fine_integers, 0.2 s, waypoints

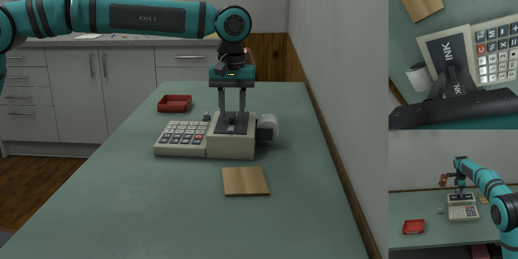R 859 132 89, 0 1 -100, -100 4 0, 38. Camera 903 -825 412, -14 92 -36, 99 13 -3
85929,13227,8909,-21788,22568,54,3799

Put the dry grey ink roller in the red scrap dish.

83864,16998,10581,-21785,22564,43,3799
